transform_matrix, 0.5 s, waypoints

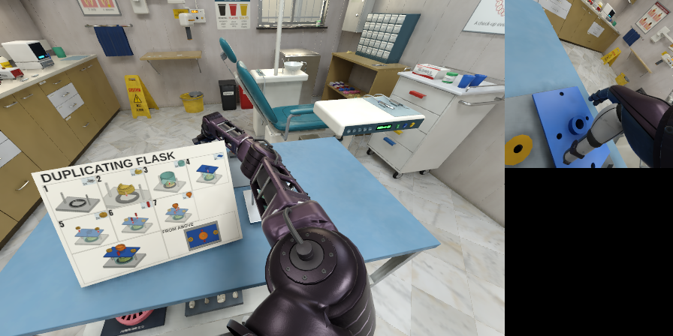R 614 -497 59, 0 0 -100, 96 -29 0, 81, tips 15 -12 103, 20 90 104, 5 90 105, -8 34 60, -19 33 55. Base. Head -57 41. Camera 97 -74 529, 41 -63 -66, -84 -54 0
matrix: 0.285 0.958 0.000 0.614 0.958 -0.285 -0.002 -0.497 -0.002 0.001 -1.000 0.059; gripper: 0.081; thumb: 0.015 -0.012 0.103; index: 0.020 0.090 0.104; middle: 0.005 0.090 0.105; ring: -0.008 0.034 0.060; little: -0.019 0.033 0.055
base: 0.000 0.000 0.000
head: -0.999 0.720

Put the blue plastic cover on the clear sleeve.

matrix: 0.285 0.959 0.000 0.613 0.959 -0.285 -0.002 -0.499 -0.002 0.001 -1.000 0.045; gripper: 0.073; thumb: 0.013 -0.004 0.104; index: 0.020 0.080 0.105; middle: 0.005 0.081 0.105; ring: -0.008 0.033 0.056; little: -0.017 0.033 0.050
